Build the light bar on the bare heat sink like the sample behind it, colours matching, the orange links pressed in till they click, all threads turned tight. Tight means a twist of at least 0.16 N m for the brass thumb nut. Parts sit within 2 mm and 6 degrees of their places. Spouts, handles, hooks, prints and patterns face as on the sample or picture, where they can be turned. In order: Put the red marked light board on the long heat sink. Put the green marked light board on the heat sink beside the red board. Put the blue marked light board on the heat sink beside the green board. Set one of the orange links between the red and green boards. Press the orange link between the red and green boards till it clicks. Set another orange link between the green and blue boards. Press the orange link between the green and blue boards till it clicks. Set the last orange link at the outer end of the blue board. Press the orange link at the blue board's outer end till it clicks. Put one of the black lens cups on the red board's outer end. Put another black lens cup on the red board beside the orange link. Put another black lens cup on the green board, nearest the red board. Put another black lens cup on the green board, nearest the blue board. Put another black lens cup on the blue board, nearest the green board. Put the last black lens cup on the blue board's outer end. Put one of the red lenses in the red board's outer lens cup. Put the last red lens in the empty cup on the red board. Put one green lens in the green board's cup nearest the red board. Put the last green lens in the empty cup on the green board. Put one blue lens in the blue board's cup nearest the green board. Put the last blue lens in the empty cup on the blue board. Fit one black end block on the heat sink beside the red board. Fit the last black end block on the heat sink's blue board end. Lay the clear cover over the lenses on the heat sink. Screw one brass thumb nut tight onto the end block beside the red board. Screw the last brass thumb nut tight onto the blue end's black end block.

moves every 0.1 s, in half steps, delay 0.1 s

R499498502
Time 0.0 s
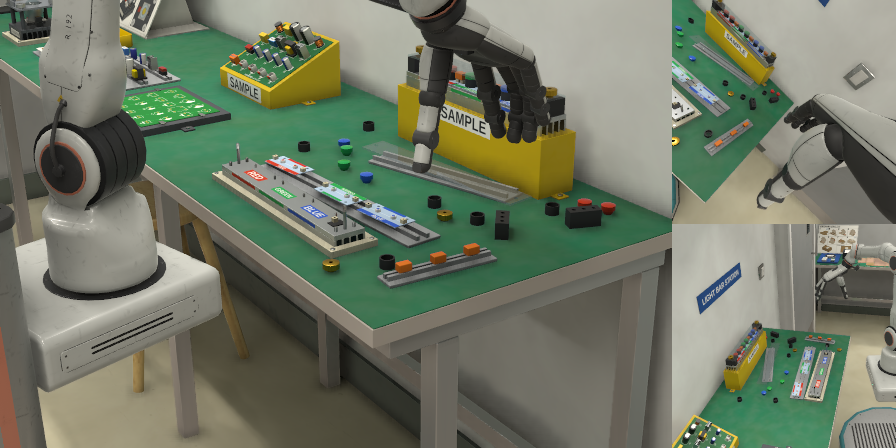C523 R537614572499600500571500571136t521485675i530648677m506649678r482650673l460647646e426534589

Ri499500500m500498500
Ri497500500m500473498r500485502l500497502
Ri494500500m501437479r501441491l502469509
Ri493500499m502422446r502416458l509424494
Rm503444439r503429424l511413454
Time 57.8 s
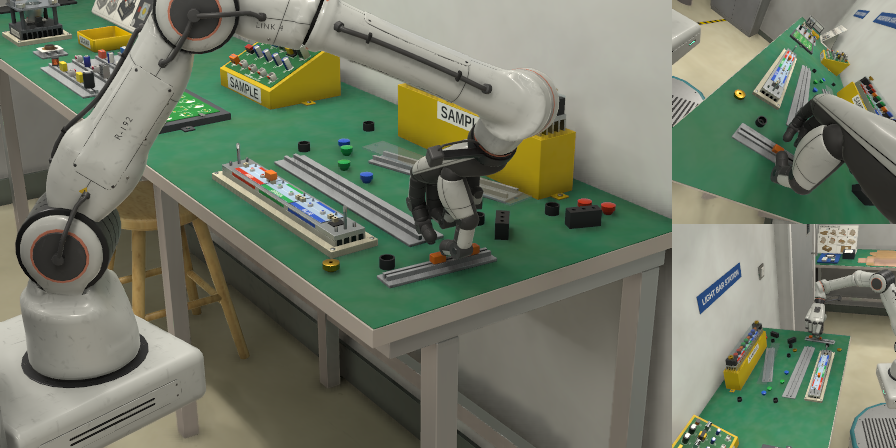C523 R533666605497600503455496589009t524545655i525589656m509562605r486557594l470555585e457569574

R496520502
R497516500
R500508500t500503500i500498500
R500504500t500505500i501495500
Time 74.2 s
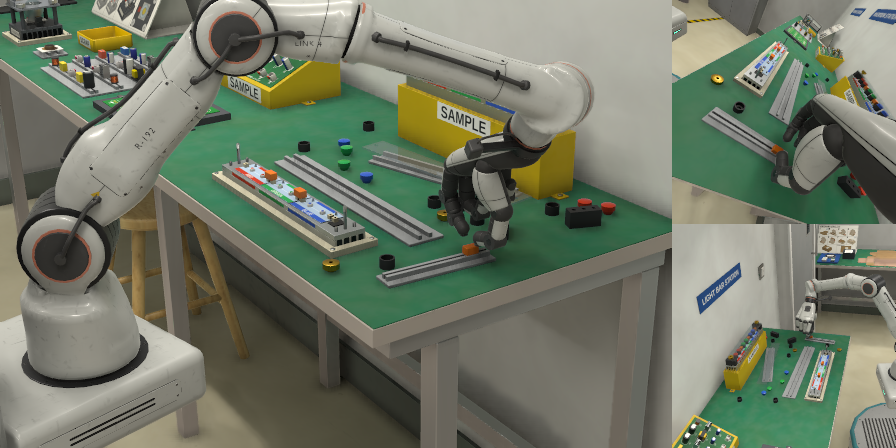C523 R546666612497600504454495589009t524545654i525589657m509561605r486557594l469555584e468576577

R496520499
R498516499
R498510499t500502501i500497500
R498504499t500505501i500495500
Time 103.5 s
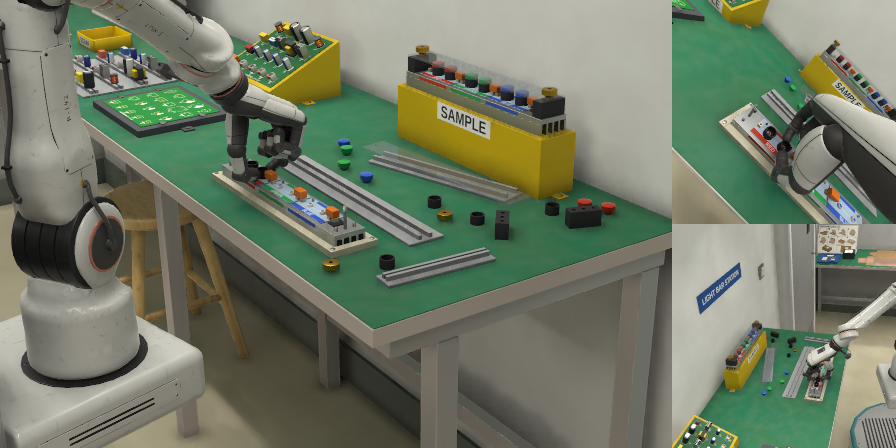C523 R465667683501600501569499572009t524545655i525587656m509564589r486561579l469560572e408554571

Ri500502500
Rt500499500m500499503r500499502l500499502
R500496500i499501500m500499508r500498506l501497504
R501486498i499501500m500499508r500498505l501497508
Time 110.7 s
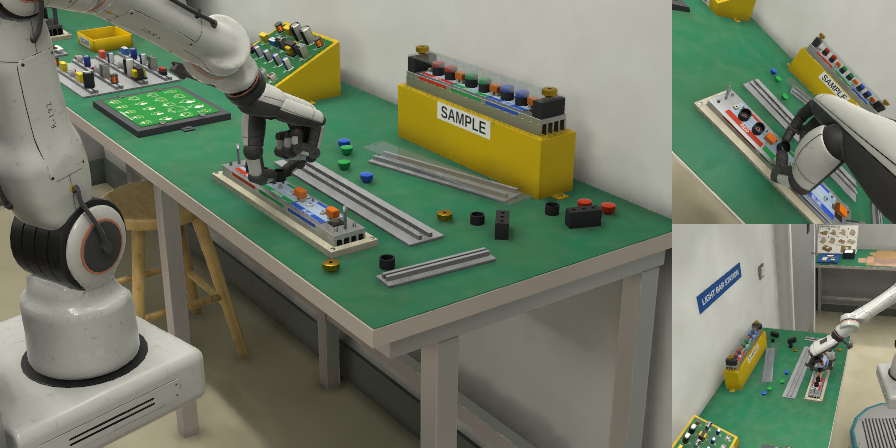C523 R473663670501600501569498572007t525546654i526585656m509564589r486561580l469559573e402555564

hold
R501500498
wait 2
R500506497501500498500
R500512497
R500514497501500498500
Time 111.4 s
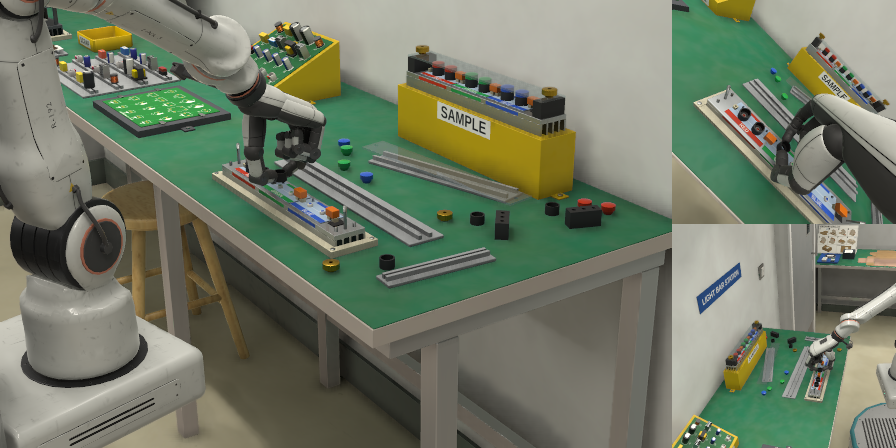C523 R474664670502600501569498572007t525546654i526585656m509564589r486561580l469559573e402555564

R501512498
R500508497
hold
hold
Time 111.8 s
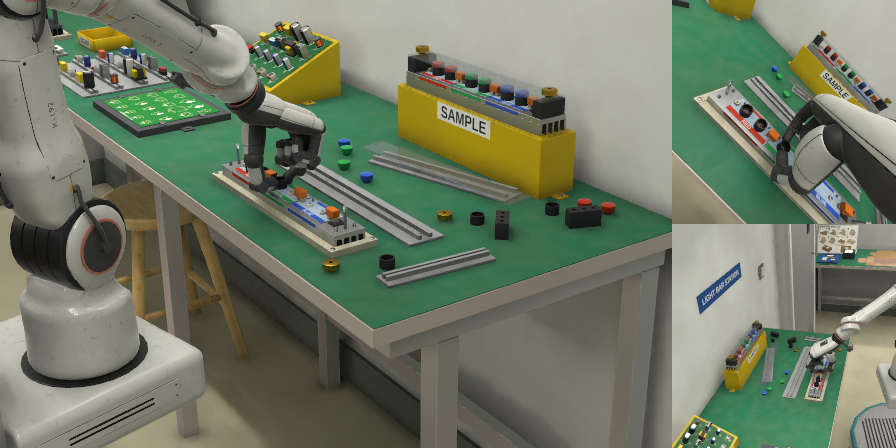C523 R473666670502600502569497572007t525546654i526585656m509564589r486561580l469559573e403555564

hold
R500500500t500504499i500496499
R500502500t500501500i500498500
Rt500499500i500501500
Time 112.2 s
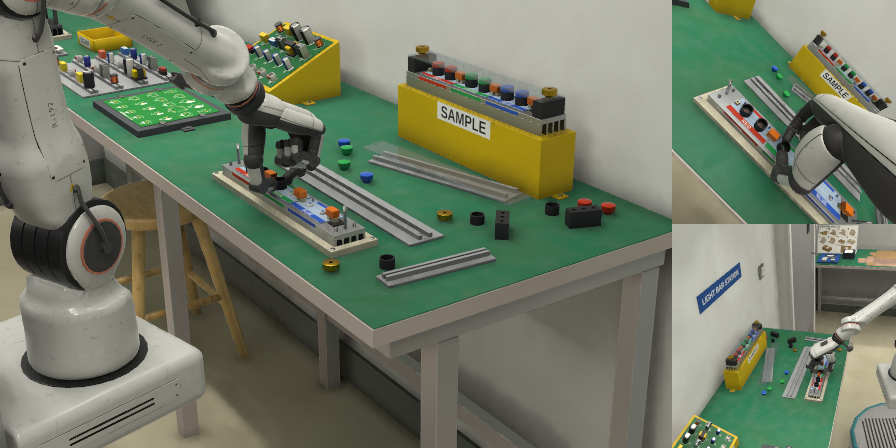C523 R473667670502600502569497572008t525546654i525585657m509564589r486561580l469559573e403555564

Rt500499500
Rt500498500i500502500
R501500498t500497500i500502500
Ri500502500
Rt500499500i500502500
R500498500t500501500
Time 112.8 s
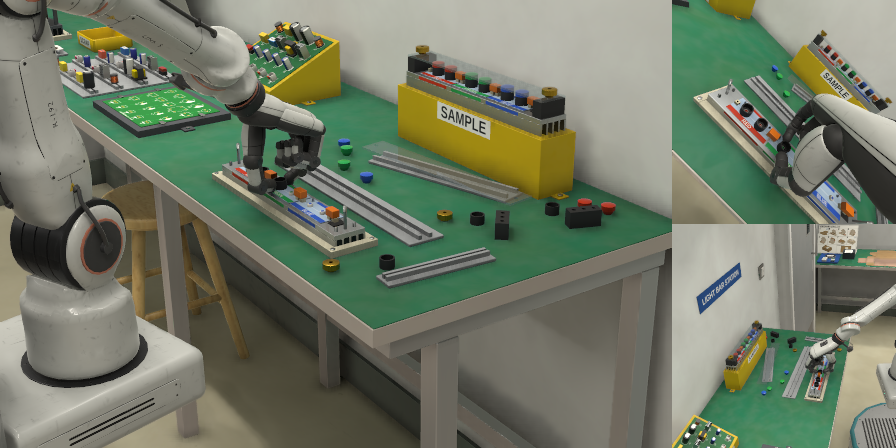C523 R473667670502600502569497572013t525542654i525588657m509564589r486561580l469559573e403555565

R501486498
R505472496t500499500i499503500m500499503r500499502l500499502
R524464491500496500500t500497500i499504499m500498509l501497504
R548462486500494500500i499504500m500497511r501497509l500497508
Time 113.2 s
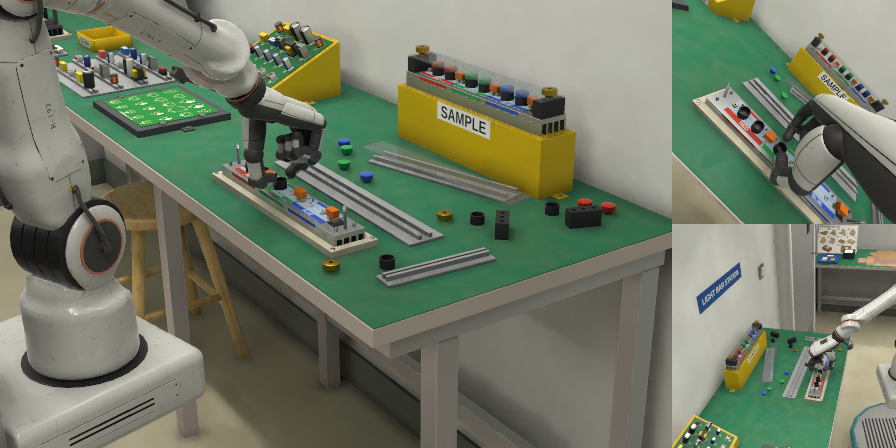C523 R474663670502600502569497573013t525542654i525591657m509563590r486560581l469559574e402555563

R568476479500492500500m500498510r500498506l500499505
R579490475500490500500m500500508l501499503
R589498472500490500500r499500503l501500502
R596502469500488500500l501500502
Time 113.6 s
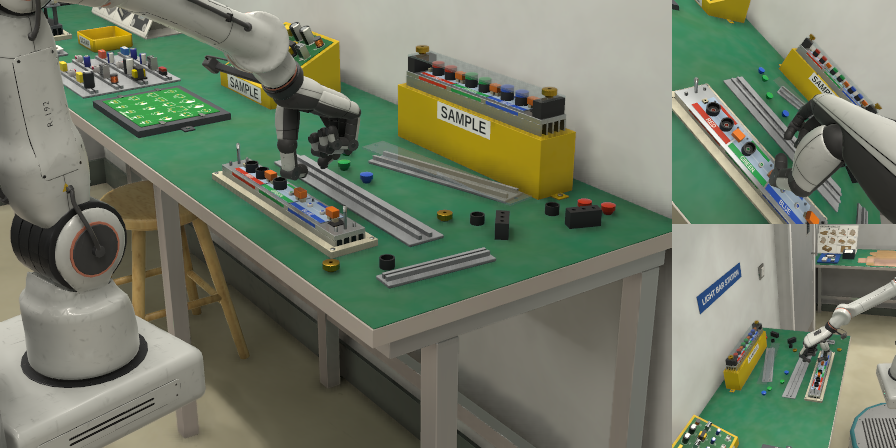C523 R489659665501600502564497577016t525540654i524594657m509561603r486558588l469556580e403555567

R597504468498488499500t499500501m500501501r500500503l500500502
R596506469498488499500r500500503l500500502
R596506469500488497500r500500503l500500502
R596506469500488497500r500500503l501500502
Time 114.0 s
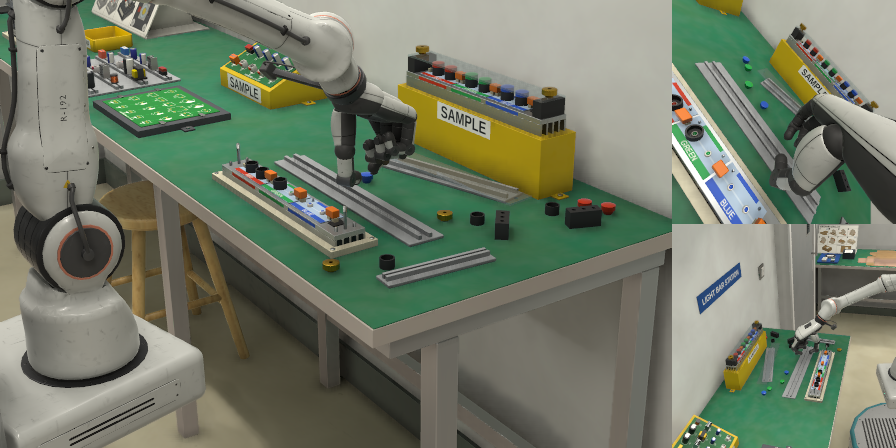C523 R510660659500600502556498583017t524539655i524594657m509562605r486557591l469556583e414555577

R596504469500488497500
R594504471500490500500m499500501
R594506471500490500500
R596510469500488497500
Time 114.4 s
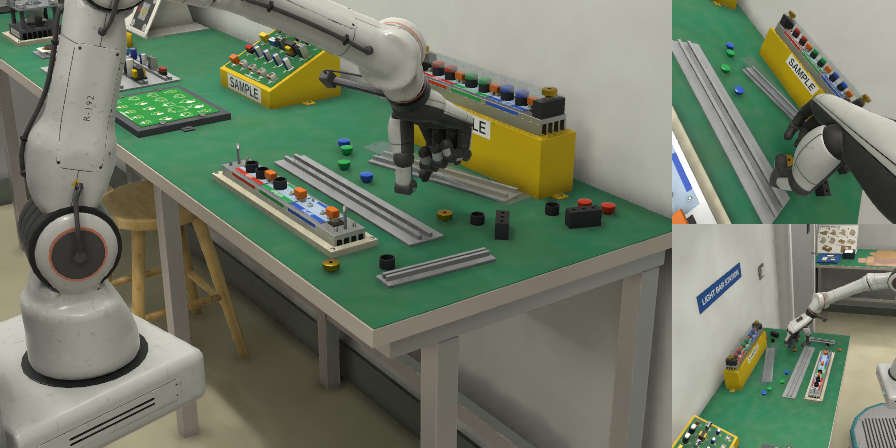C523 R532661653500600502548498588017t524540655i524594657m509562605r486557594l470556584e430557583

R586516472500490497500
R574522475501492498500
R553524483501494498500
R533524490501496498500
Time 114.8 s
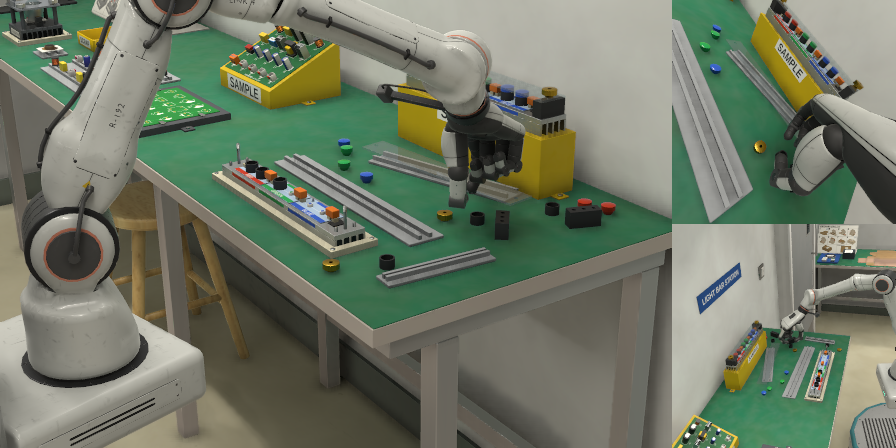C523 R550665647500600502541498591017t524540655i524594657m508562605r486557594l470556584e447564585

R514514495
hold
R498498499
R497498500498500499500
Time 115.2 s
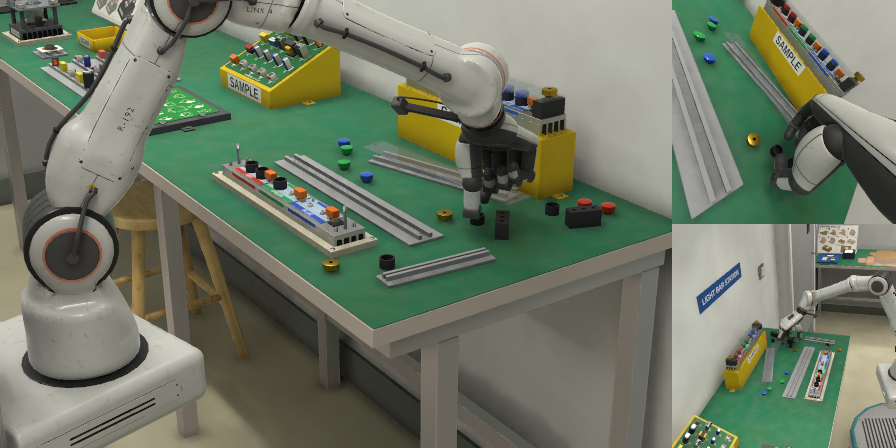C523 R553668646500600503540498592017t524540655i524594657m508562605r486557594l470556584e452566586

hold
hold
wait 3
R496496499
hold
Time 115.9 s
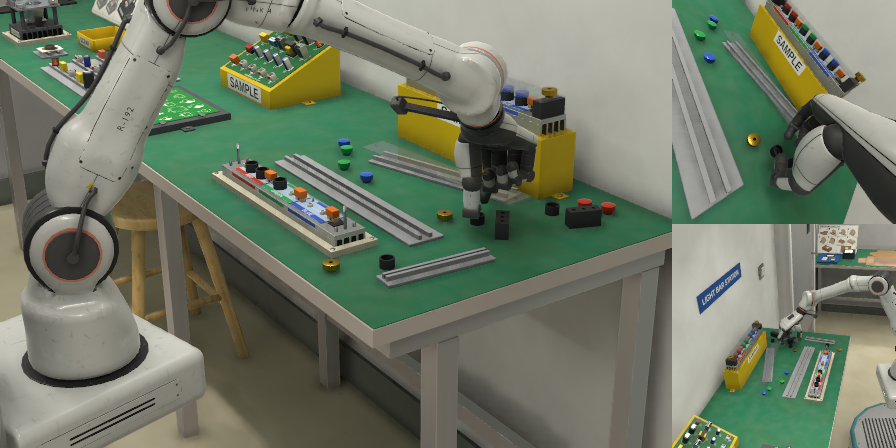C523 R553668646500600502540498592017t524540655i524594657m508562605r486557594l470556584e452566586

hold
hold
R498504499
R498512499
R497520498
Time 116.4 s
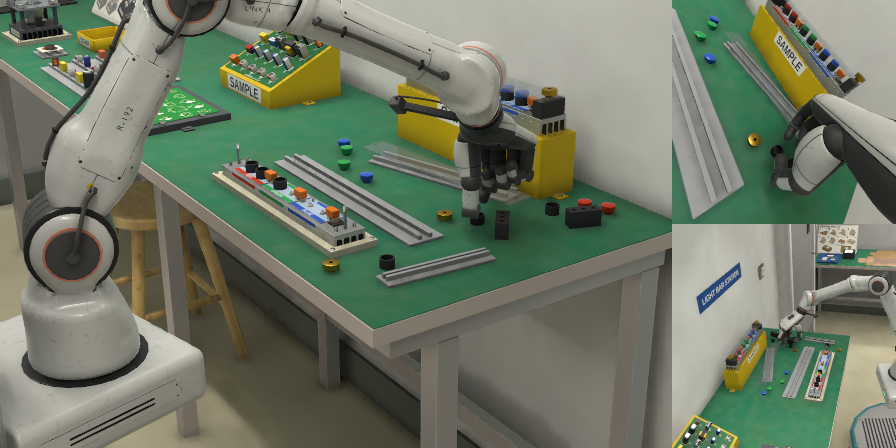C523 R552668646500600502540498592017t524540655i524594657m508562605r486557594l470556584e452566586

R497522498
R498518499
R498512499t500503500i500497500
R497504500t501505500i501495500
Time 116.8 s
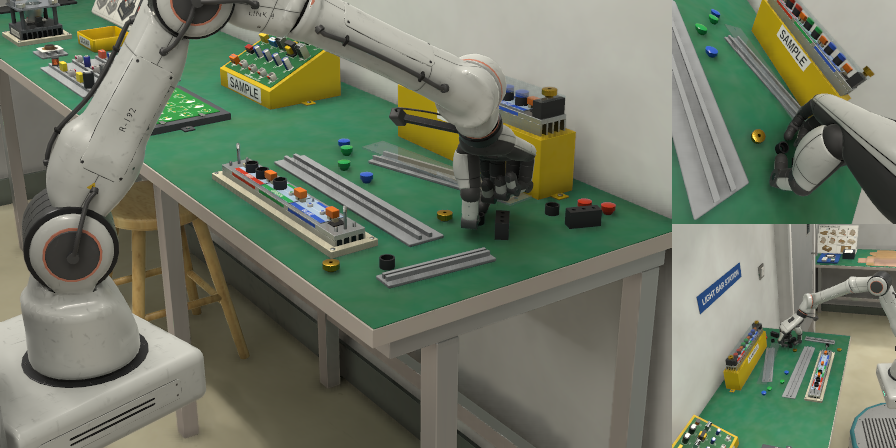C523 R552673646500600502540498592017t524540655i524594657m508562605r486557594l470556584e453567586

R498500499i501495500
R498500499i500494500
Rt500502500i500494500
Ri501494500
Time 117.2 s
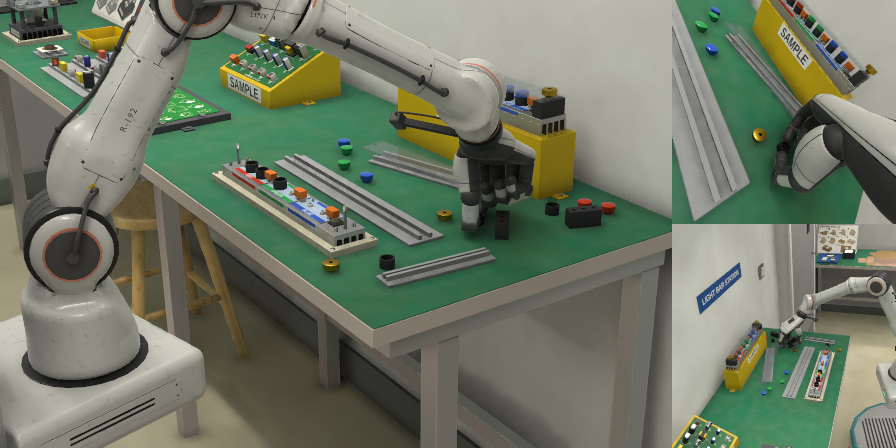C523 R552674646500600502540498592010t525544655i525589657m508562605r486557594l470556584e453567586

Rt500503500i501494500
Rt500500499i500498499
Rt500502498i500497498m500500497r500500498l500500498
R498498499t501505497i501495496m501500495r500500496l501500496
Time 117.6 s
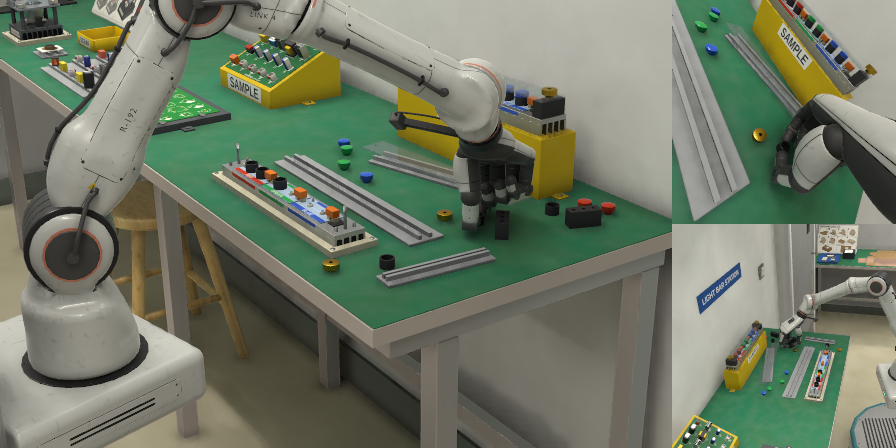C523 R552674646500600502540498592007t524545655i526585658m508562605r486557594l470556584e453567586

R498484499r500500496
R494466501501502498500t501507498i501494498m500500495r500500496l501501496
R470452507501506498500m500500496r500500496l501501496
R438452513500508500500m500500496r500500496
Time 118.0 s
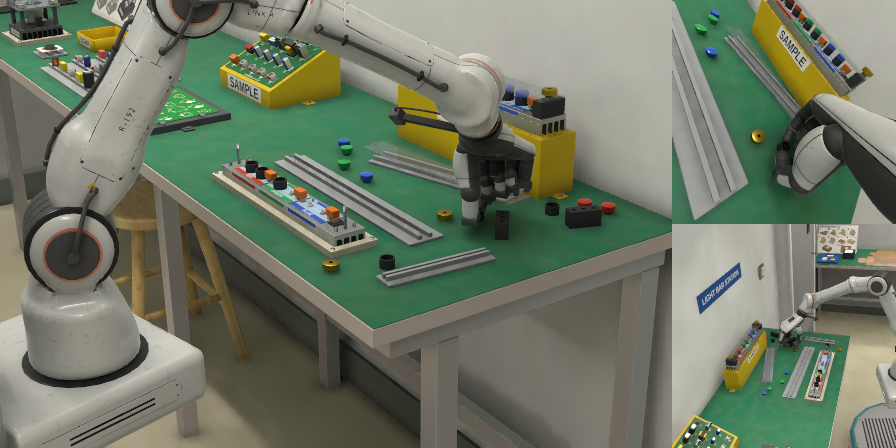C523 R552671646501600502541498591006t525545654i526584656m509562600r486557589l470556580e452566586

R413458519499510502500m500500496r500501496l500501497
R400468520499512502500m500500496r500501496l500501497
R393478522500514500500m500500496r500501496l500501497
R390480522500514500500m500500496r499501496l500501497
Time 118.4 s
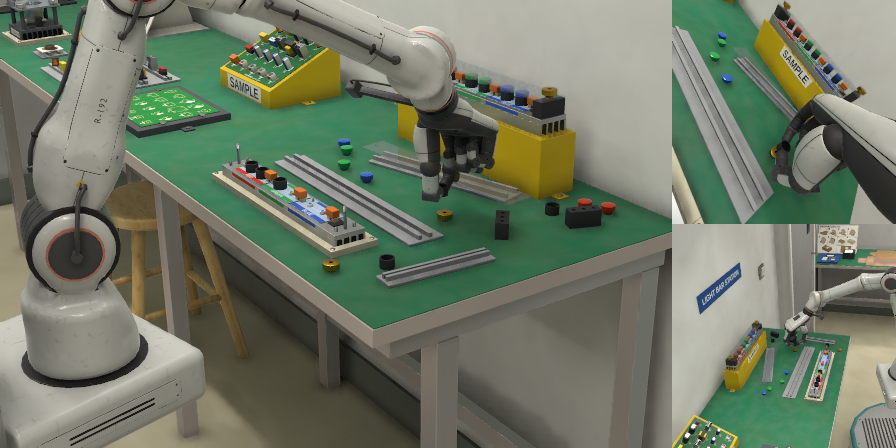C523 R535662650501600502548498588006t525546654i526584657m509562594r486558584l470558576e434559583

R392482521499512502500
R392482521499512502500m500501497r499502498l500501498
R392482524499512502500
R392482524500512503500
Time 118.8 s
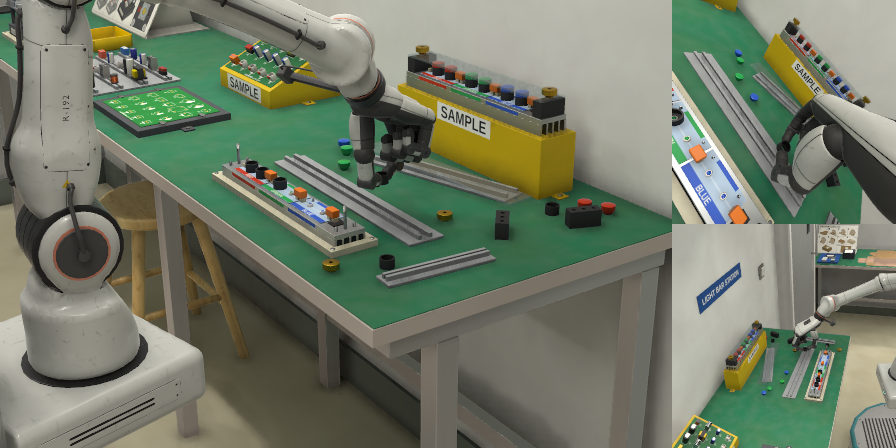C523 R512659655502600502557497582006t525546654i526584657m509562590r486559580l469559573e414555576

R393484522500512503500m500501500r500502499
R396490522500512503500
R407506520500512503500
R424524518499510502500
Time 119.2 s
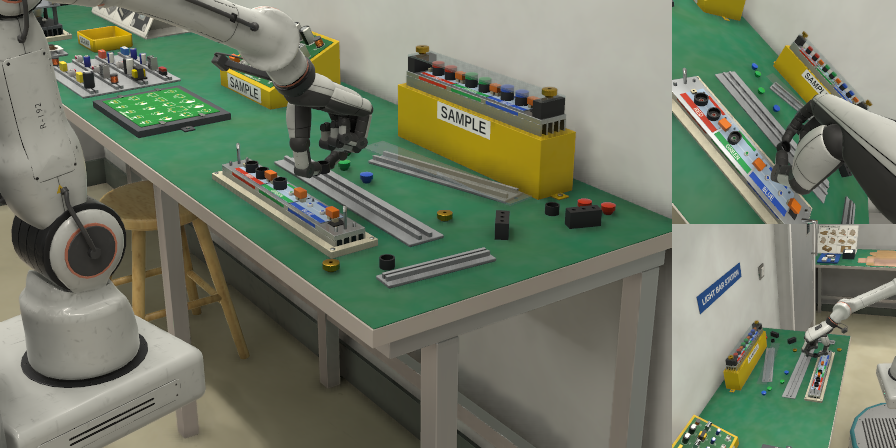C523 R489656660502600502564497576007t525546654i526584657m509563589r486561579l469559572e399555565

R453534512499508504500
R484534505500504503500
R498522499
R501508498
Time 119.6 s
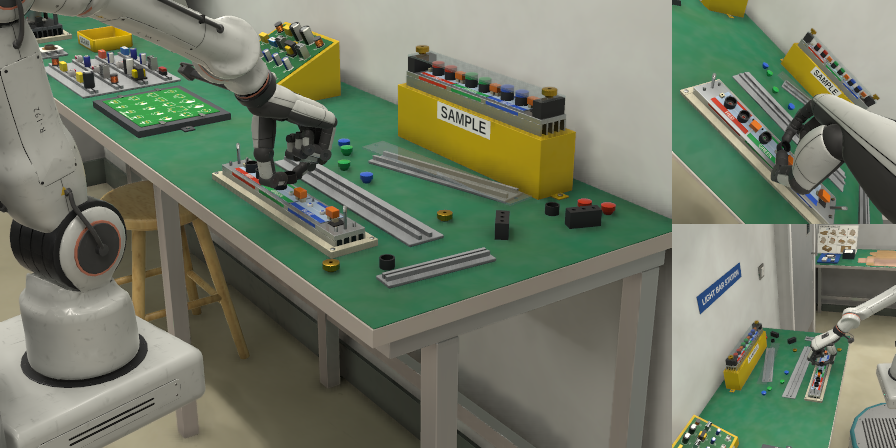C523 R478662662502600501569498572007t525546654i526584657m509564589r486561579l469559572e398556561

hold
R500500500
hold
hold
R501504498
